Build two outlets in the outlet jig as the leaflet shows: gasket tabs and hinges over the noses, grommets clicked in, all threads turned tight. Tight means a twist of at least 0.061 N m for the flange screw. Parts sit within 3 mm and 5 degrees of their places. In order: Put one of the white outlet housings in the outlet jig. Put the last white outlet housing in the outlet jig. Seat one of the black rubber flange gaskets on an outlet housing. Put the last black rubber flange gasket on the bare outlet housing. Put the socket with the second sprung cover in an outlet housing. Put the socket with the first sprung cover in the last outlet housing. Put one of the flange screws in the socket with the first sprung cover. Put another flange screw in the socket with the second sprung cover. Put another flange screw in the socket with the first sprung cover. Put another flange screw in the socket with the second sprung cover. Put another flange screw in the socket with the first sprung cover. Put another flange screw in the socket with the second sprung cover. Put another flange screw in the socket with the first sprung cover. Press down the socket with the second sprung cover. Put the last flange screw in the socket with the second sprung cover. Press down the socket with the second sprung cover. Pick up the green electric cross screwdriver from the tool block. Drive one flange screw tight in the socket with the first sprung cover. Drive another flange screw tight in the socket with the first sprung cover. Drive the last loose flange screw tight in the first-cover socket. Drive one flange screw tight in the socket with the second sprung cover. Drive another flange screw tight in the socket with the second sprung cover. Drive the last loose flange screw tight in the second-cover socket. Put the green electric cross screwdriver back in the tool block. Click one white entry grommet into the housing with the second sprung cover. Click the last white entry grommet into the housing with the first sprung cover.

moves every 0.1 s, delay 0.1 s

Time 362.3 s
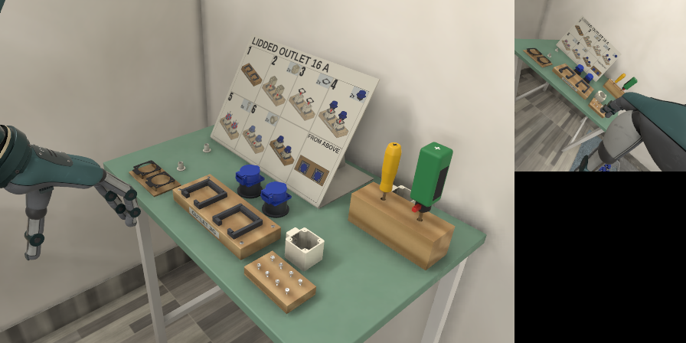C533 R454591359500600500578500562096t515488623i521606624m504606625e468461365

hold
R500502500
R500507500e500507500
R500513500e500513500
R500518500e500519500
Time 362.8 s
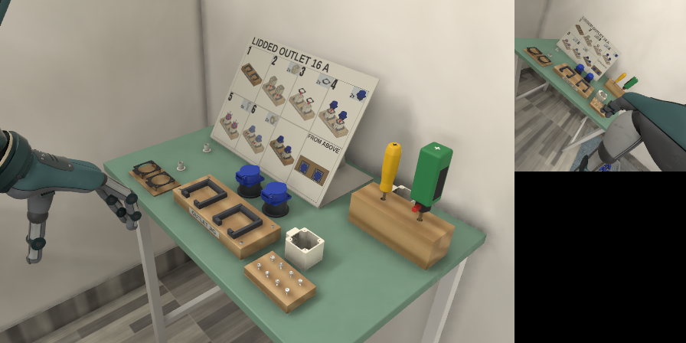C533 R454593359500600500578500562096t515488623i521606624m504606625e468463366

R500524500e501525501
R500524500e501525500
R500520500e500521500
R500517500e500517500
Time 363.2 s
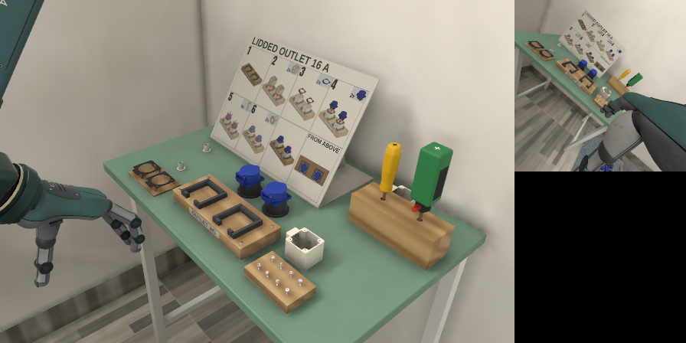C533 R454603359500600500578500562096t515488623i521606624m504606625e469473366

R500517500e500517500
R500517500e500516499
R500519500e500519499
R500520500e500520500
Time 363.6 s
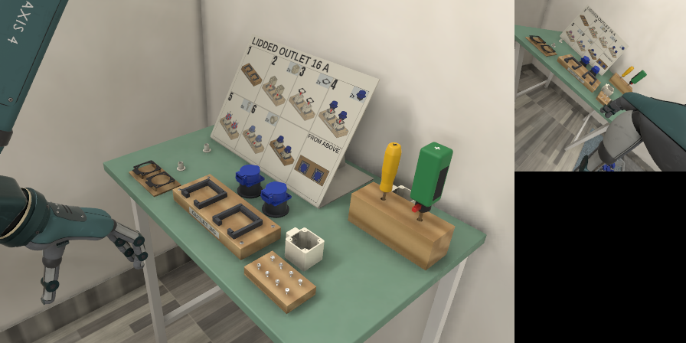C533 R454611359500600500578500562096t515488623i521606624m504606625e469481366

R500520500e500520500
R500521500e500521500
R500521499e500521500
R500521499e500521500
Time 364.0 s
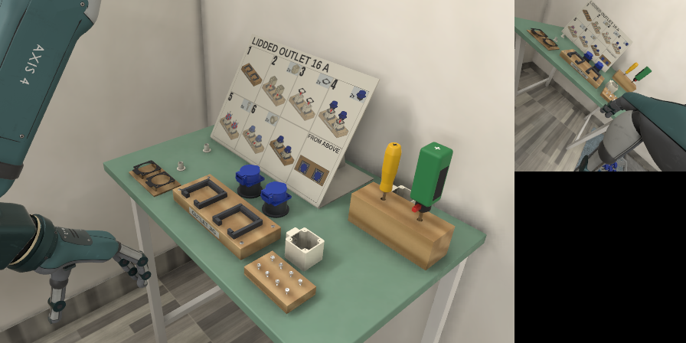C533 R454620359500600500578500562096t515488623i521606624m504606625e469490366

R500518500e499518499
R500512500e498511499
R500506500
hold
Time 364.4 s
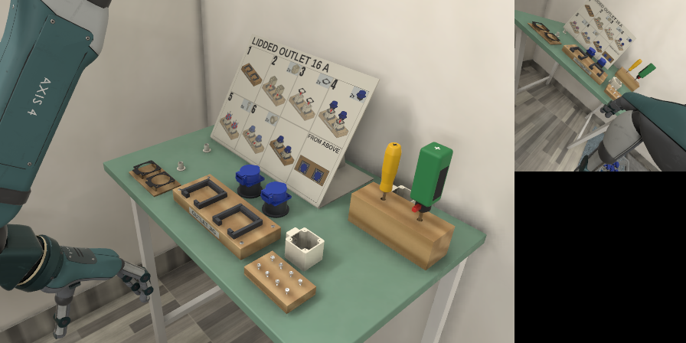C533 R454627359500600500578500562096t515488623i521606624m504606625e468497365

hold
hold
hold
R505500495501506502500t500508501i500493501m500492500
R510500490503512504500t500512501i500488501m500488500
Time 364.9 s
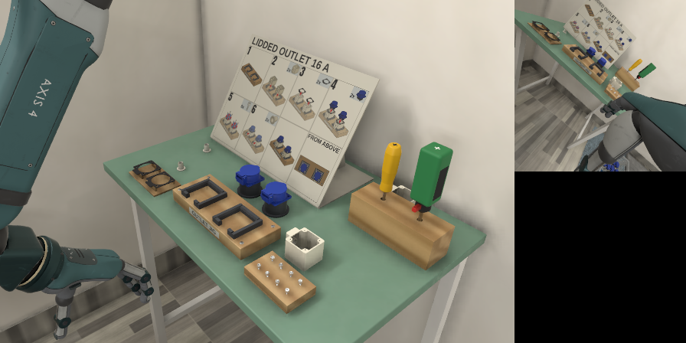C533 R454627359500600500578500562096t515488623i521606624m504606625e468498365

R515500486504517505500t500512501i500486501m500488500
R519500482505521506500t500512500i500489500m500488500
R523499478506526507500t500512500i500489500m500488500
R527499474507530508500t500512500i500489500m500488500
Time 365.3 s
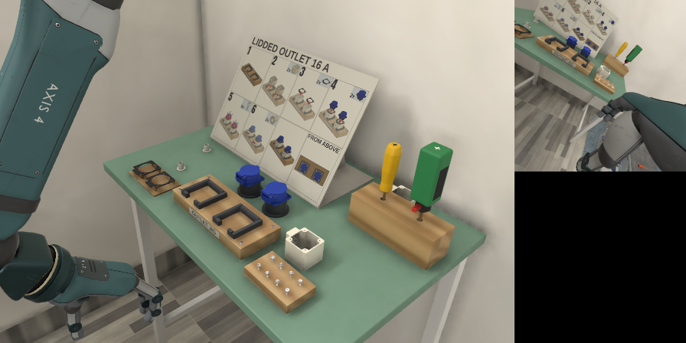C533 R460627354493600507591504541075t515502624i521591626m504593625e474495356

R530499471508533508500t500512500i500489500m500488500
R530499469509534508500t500511500i500488500m500488500
R529499469509532507500t500510500i500488500m500488500
R528500470508530506500t500509500i500492500m500489500
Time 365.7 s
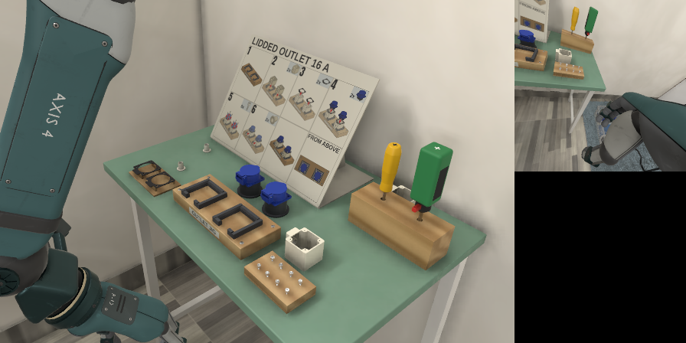C533 R473627344487596525599514494046t515516624i521577626m504577625e480490338

R525500472507527505500t500508500i500494500m500495500
R523499474507524504500t500503500m500496500
R521499477506521504500m500499500
R518500479505518503500t500506498i500494498m500496499
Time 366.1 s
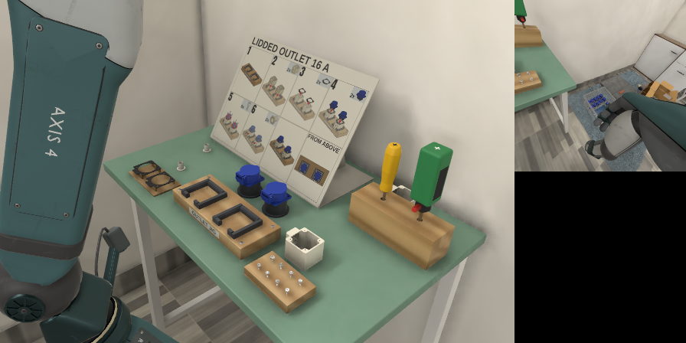C533 R484626333493591541586526457027t515525625i521567626m504568625e482486324

R515500482504516502500t500501500i500499500m500499500
R512500485504513502500t500507499i500496499m500498499
R510500488503510502500t500499501i500502501m500501501
R508500491502508501500i500502500m500501500
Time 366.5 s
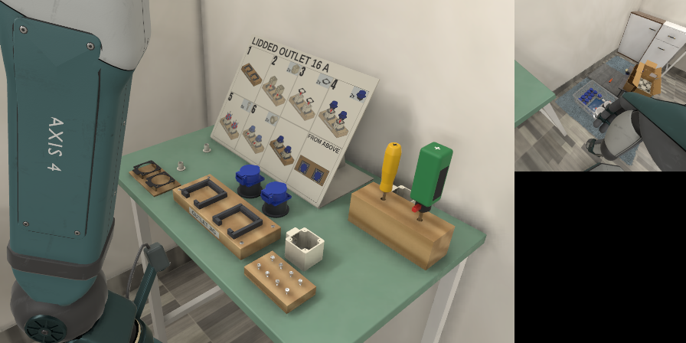C533 R492626326500588548572533439022t515528624i521564625m504565625e482484317

R504500495
R501500497500501500500
hold
hold
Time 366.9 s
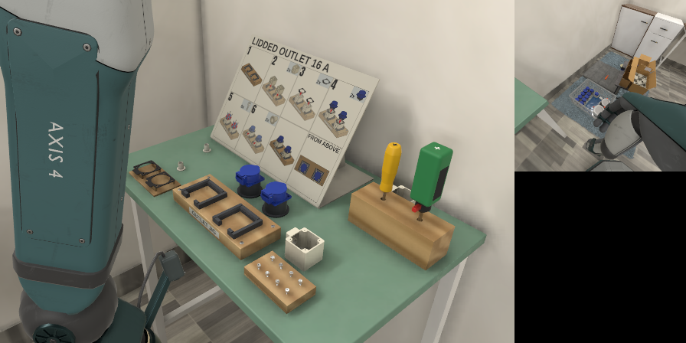C533 R494626324503587550567536435023t515528625i521566625m504566625e482484315

R500500500
B506500503
B517500509
B529500516
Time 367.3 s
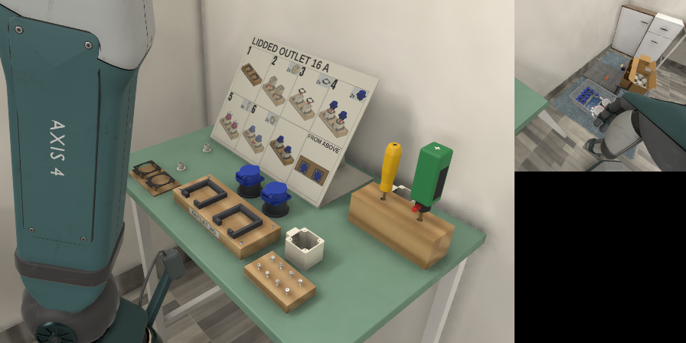C533 R495626325503587550567535435024t515528625i521566625m504566625e482484316

B539501523
B548501528
R500500501 B555502531
B560502534
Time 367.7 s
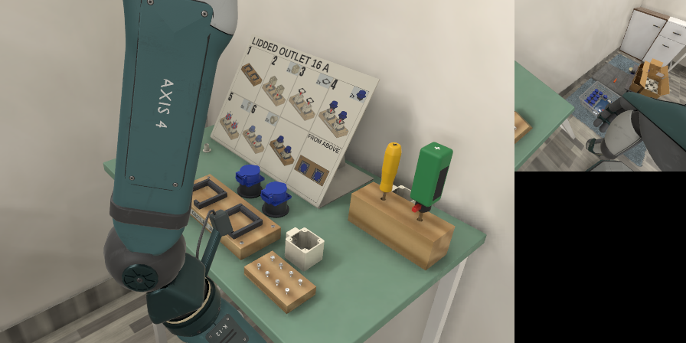C533 R507626345499587550572535440024t515528625i521566625m504566625e494484332

B564502535
B565502535
B563502535
B559502533
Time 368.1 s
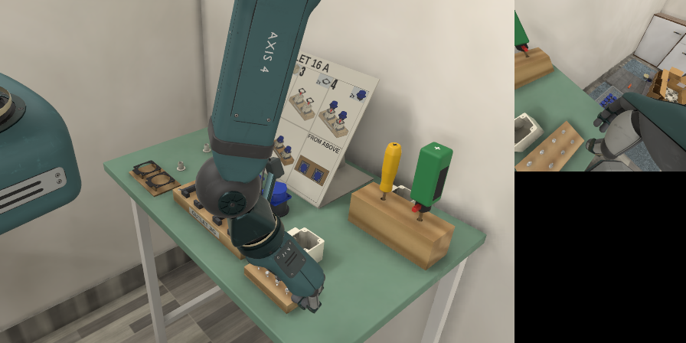C533 R524626376493587550578536449024t515528625i521566625m504566625e511484361

B553502529
B545501525
B535501519
B525501514
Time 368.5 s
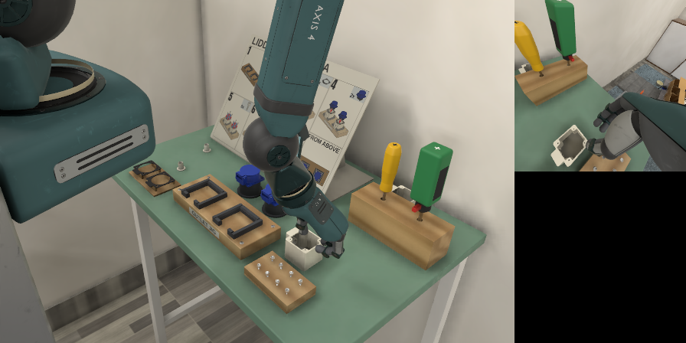C533 R534626402489587549582535455024t515528625i521566625m504566625e523484387

R499499498 B514500507
hold
hold
hold
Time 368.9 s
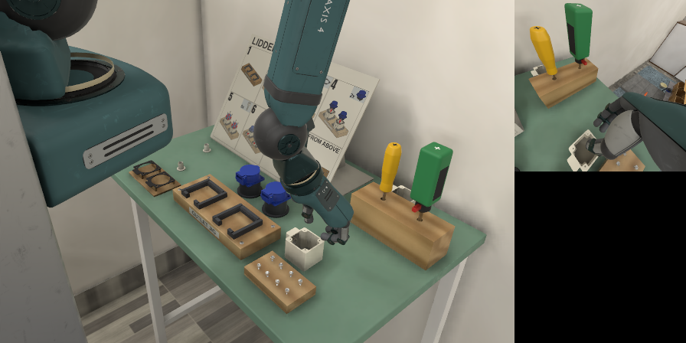C533 R536626407488587548583535457024t515528625i521566625m504566625e527484395

hold
hold
hold
hold
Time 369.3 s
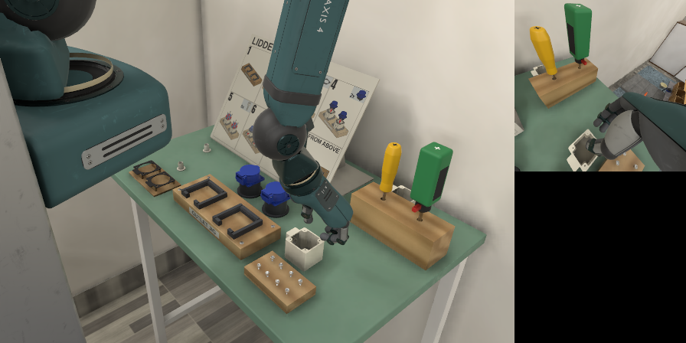C533 R536626407488587548583535457024t515528625i521566625m504566625e527484395

R499505499
R499511499
R500511499
R499509499
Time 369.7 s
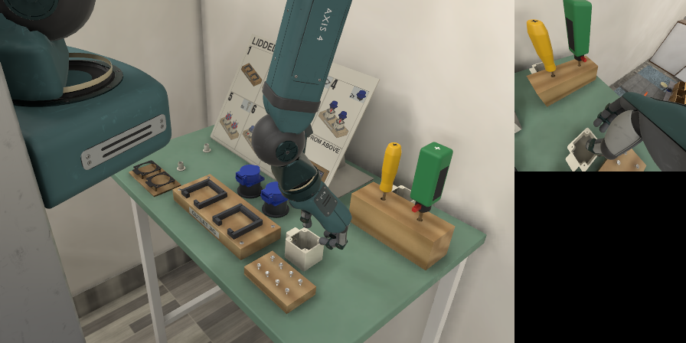C533 R535629407488587548583535457024t515528625i521566625m504566625e528487395

R500505499
hold
hold
hold
R499511500500501500500
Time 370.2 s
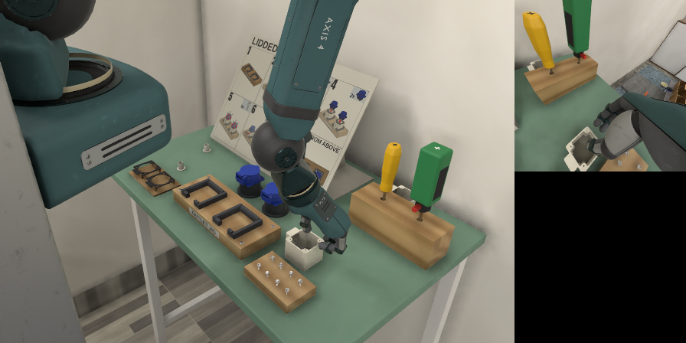C533 R535631407488587548583535457024t515528625i521566625m504566625e529489395

R499522500
R500523500
R500518500500500500500
R500510499
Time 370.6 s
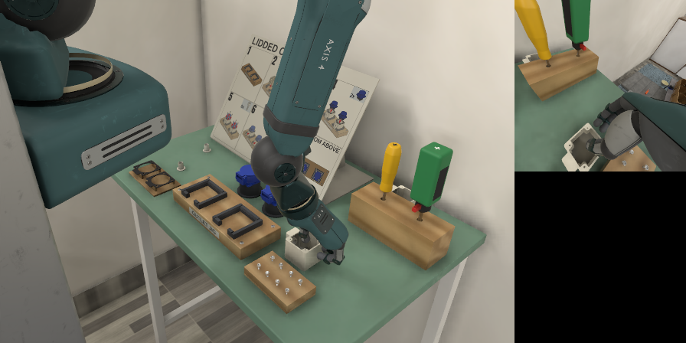C533 R535638407488587549583536456024t515528625i521566625m504566625e531497396

R500503499
hold
hold
Rt500506500i500496500m500495500
hold
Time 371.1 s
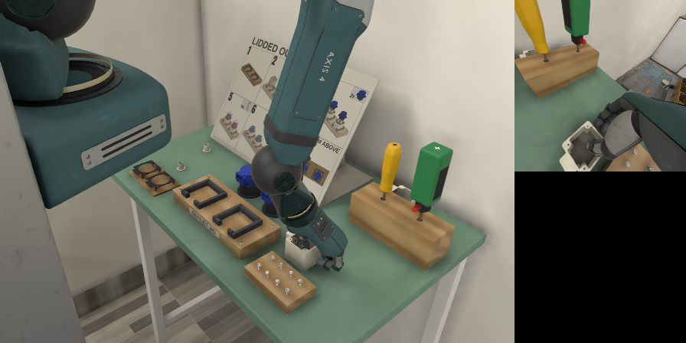C533 R535641407488587549583536456024t515528625i521566625m504566625e532500396

Rt500506500i500496500
Rt500505500i500496500m500495500
Rt500505500i500496500m500495500
Rt500505500i500496500m500495500
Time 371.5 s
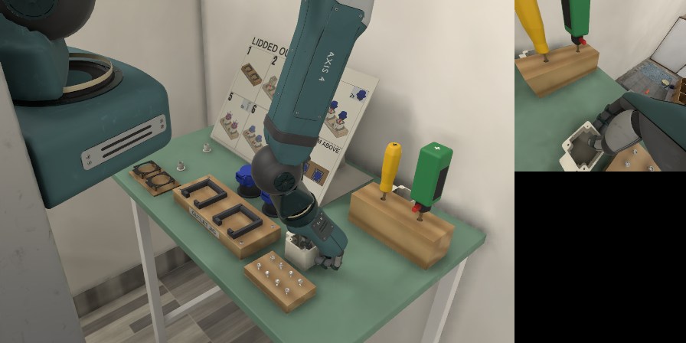C533 R535641407488587549583536456012t515534625i521562625m504561625e532500396

Rt500505500i500495500m500495500
Rt500505500i500495500m500495500
Rt500500499i500500499m500495500
Rt500505498i500498499m500499499
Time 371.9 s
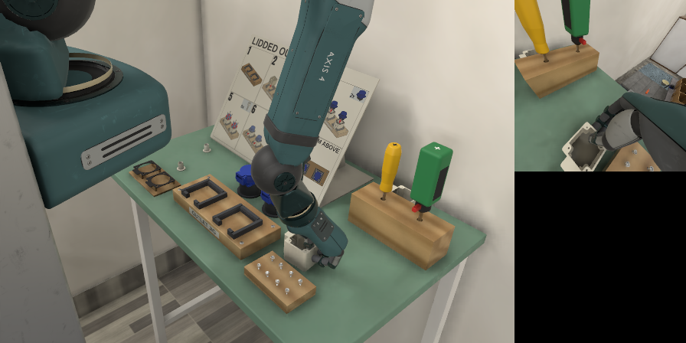C533 R535641407488587549583536456003t515538625i521557626m504555626e532500396

Rt501510496i500496498m500499498
Rt501515495i499492498m500498498
hold
Rt501511496m500495497
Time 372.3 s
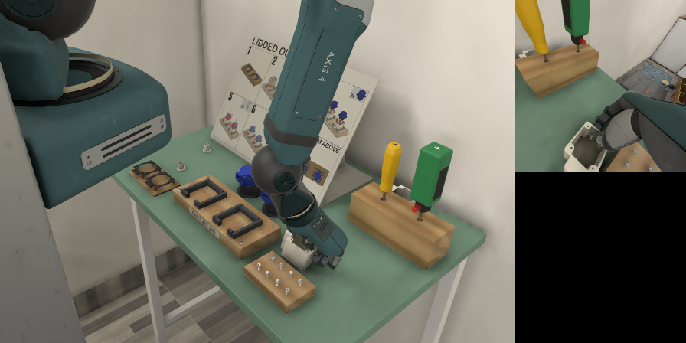C533 R535641407488587549583536456000t515541624i521556625m504555625e532500396

Ri500493497
hold
Rm501495498
R500492500
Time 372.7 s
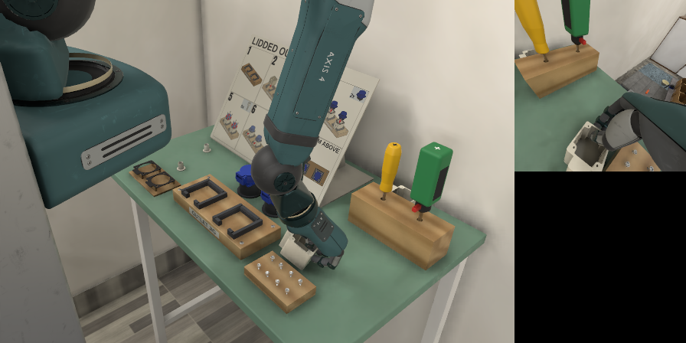C533 R535641407488587549583536456000t515542624i521556625m504555625e532500396

R500478500
R494467506500496499500
R485463517499490497500
R474470531499482495500
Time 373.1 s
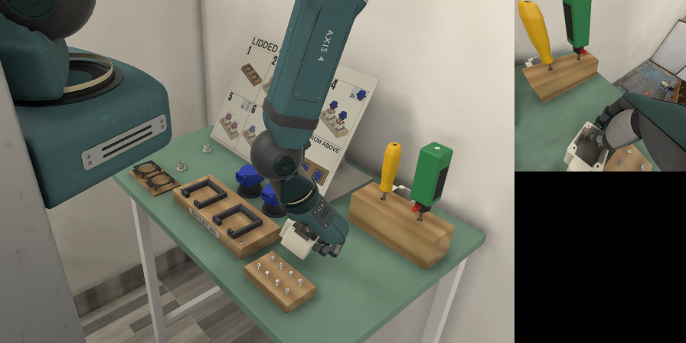C533 R534632408488587548584535458000t515542624i521556625m504555625e529491396

R464483544498474493500
R457493550498469491500
R454497552499467491500
R453497551500468491500
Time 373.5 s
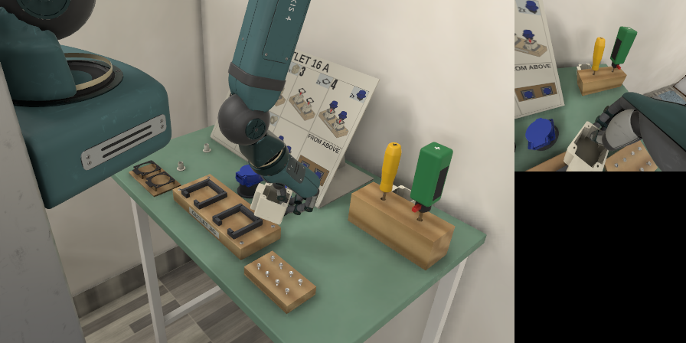C533 R520623423481590540597524491000t515542624i521556625m504555625e519485412

R452497549501468491500
R453499545501470492500
R457500540502474493500
R463501534503478494500
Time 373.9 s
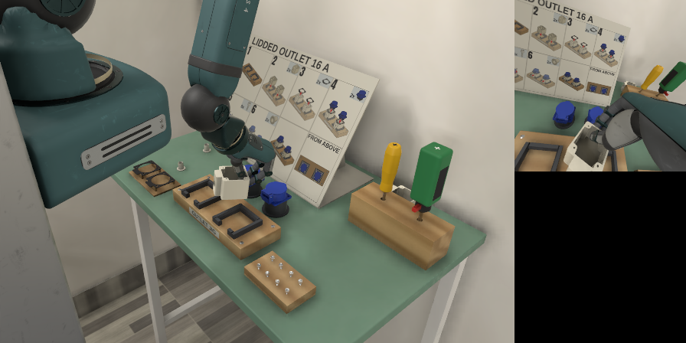C533 R500622442477593529592511537000t515542624i521556625m504555625e503487432

R468503529502481495500
R474506521502486496500
R483510514502491497500
R491509508501495499500
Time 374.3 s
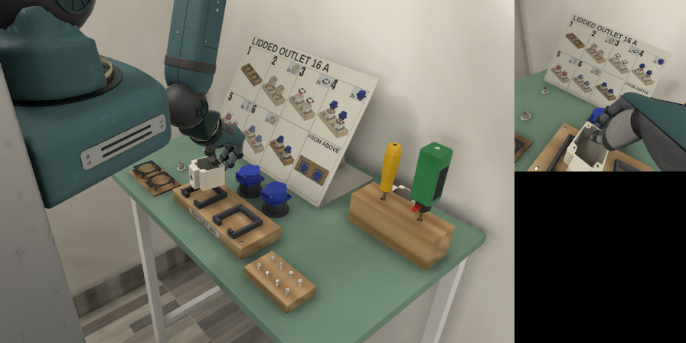C533 R486624453478594526579502561000t515542624i521556625m504555625e490490443

R495504503
hold
hold
hold
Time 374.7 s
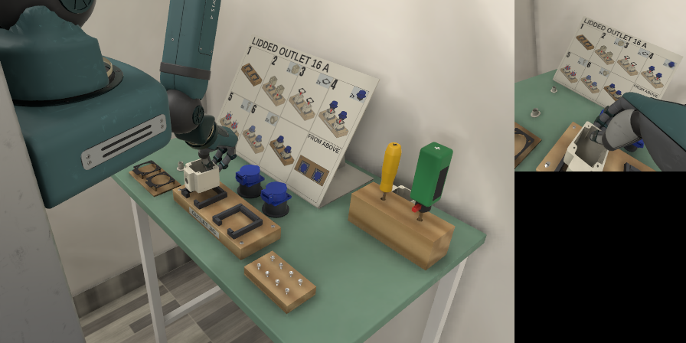C533 R484626455477594525576501565000t515542624i521556625m504555625e487493445

R499507500498496498500
R498514500497492495500
R498515500
R499513500499498499500
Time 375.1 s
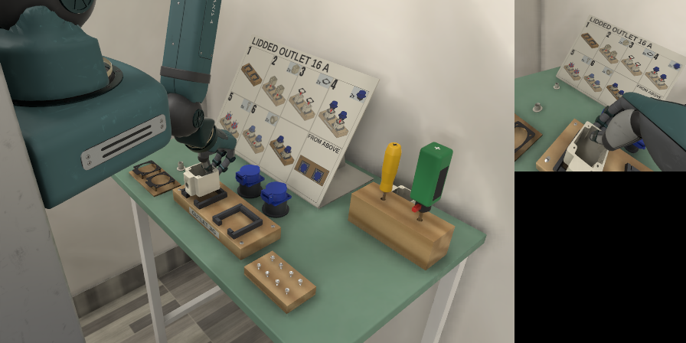C533 R483629455480595522572500569000t515542624i521556625m504555625e487496446

R500508499
hold
hold
hold
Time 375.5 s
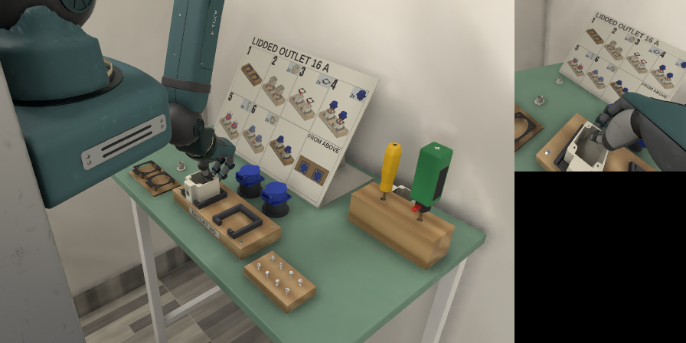C533 R483633455480596521571500570000t515542624i521556625m504555625e487500447

Rt501505499i500496499m500497499
Rt500501500i500499500m500499500
Rt500498500i500502500m500502500
Rt500496500i500504500m500504500
Rt500488500i500511500m500511500
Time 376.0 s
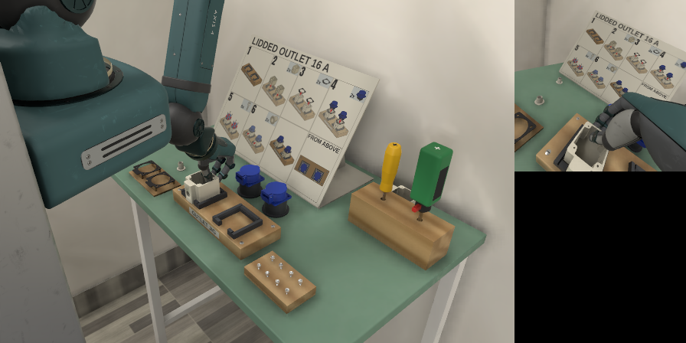C533 R483633455480596521571500570002t515540624i521557625m504556625e487500447

Rt500487500i500511500m500510500
Rt500491500i500505500m500507500
Rt500496500m500502500
hold
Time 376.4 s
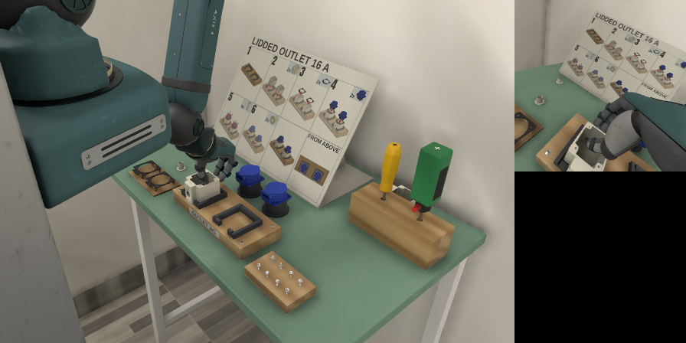C533 R483633455480596521571500570023t515528624i521567625m504566625e487500447

hold
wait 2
R500492500
R500478500
R502463499499501500500
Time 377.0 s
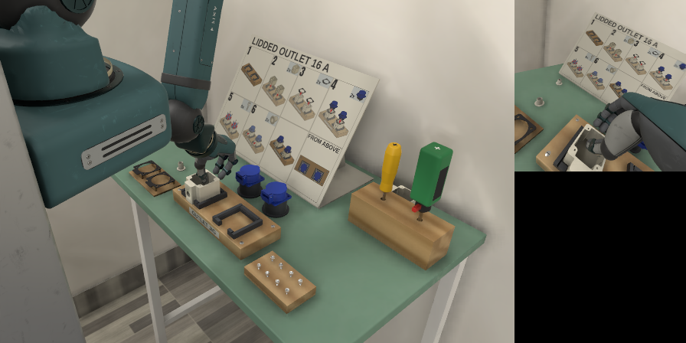C533 R483630455480596521571500570023t515528624i521566625m504566625e487498447

R506451497498502501500
R518451492494505502500
R536462484487510505500
R551471482484514508500
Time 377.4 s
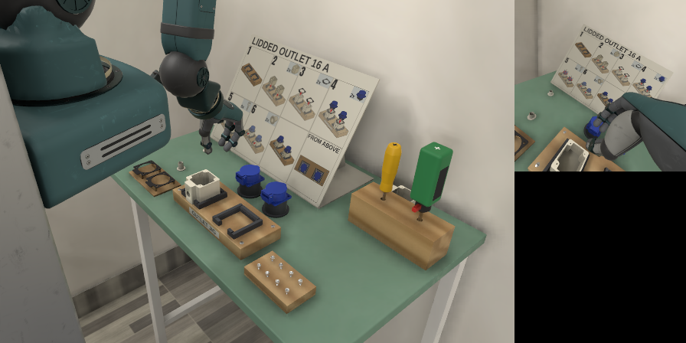C533 R489610452479597515575506566023t515528624i521566625m504566625e486475436

R559477486486517510500
R563481492489519511500
R566485497492520511500
R568488501494521510500
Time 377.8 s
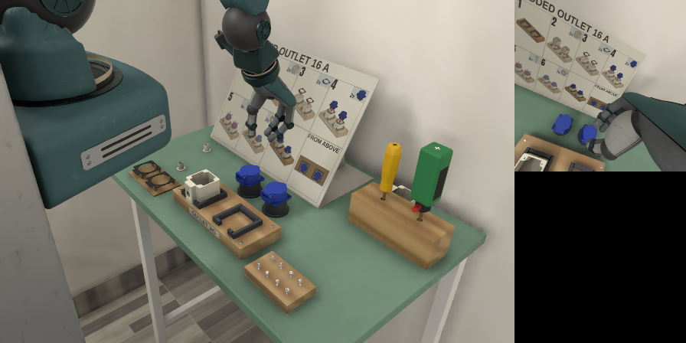C533 R513601448467594504587529541023t515528624i521566625m504566625e492459416

R569490503495521510500
R568491504496520510500
R566491505496519509500
R565493504496519509500
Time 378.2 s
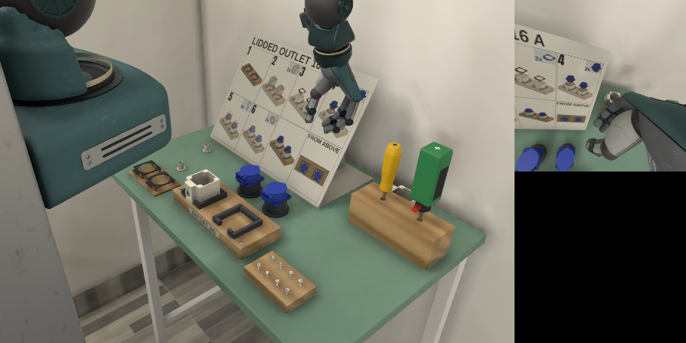C533 R542596452454589510589545510023t515528624i521566625m504566625e501462411

R565497502496519509500
R563504497497520507500
R561514491498521505500
R555524487499520504500
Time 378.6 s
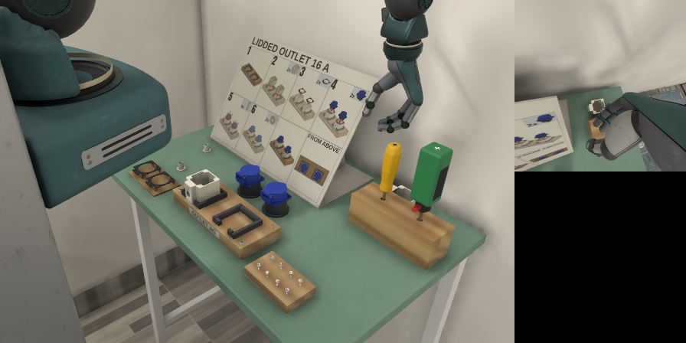C533 R570596453448583520581556481023t515528624i521566625m504566625e514475410

R548534485499517503500
R537541486500513501500
R523544489500508500500
R513542492500504499500
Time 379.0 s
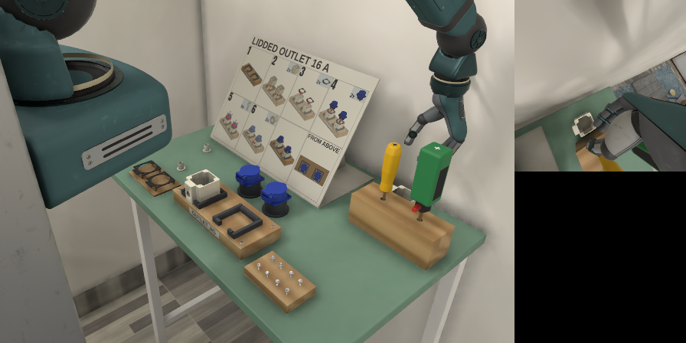C533 R589611447449581530571559462023t515528624i521566625m504566625e527498408

R506538495
R503531497
R502524498
R502516499
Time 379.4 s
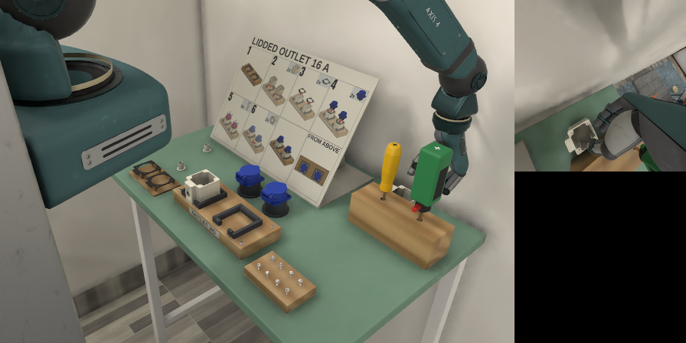C533 R592627445450581531571559460023t515528624i521566625m504566625e530514407

hold
hold
R500499500
R499500500500500500500
